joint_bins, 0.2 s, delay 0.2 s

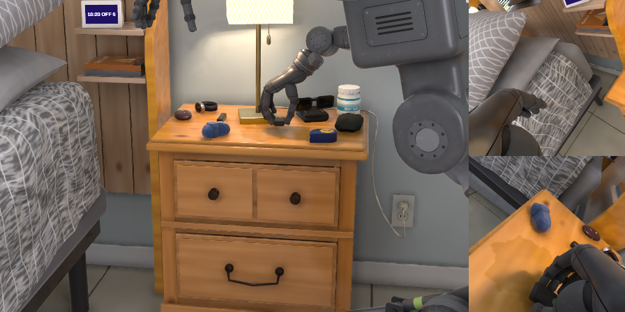R joints 29 56 -27 82 74 -45 -26, 526 -407 29, -1 1 -100, 90 44 0, 23, tips 16 27 124, 20 66 126, 4 66 125, -13 65 121, -28 62 109. L joints 108 8 -91 84 -121 82 -102, 599 -58 307, 0 0 -100, -100 0 0, 96, tips 15 12 123, 21 -106 124, 4 -106 125, -13 -107 122, -28 -104 102. Torso joints 146. Camera -396 1256 549, 51 -80 -31, -84 -53 0

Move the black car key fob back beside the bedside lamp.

129 126 127 125 128 129 126 23 128 128 128 128 128 128 128 128 128 128 128 128 128 128 128 128 128 128 128 128 128 128 255 128 128 128 128 128 128 128 128 128 128 128 128 128 128 128 128
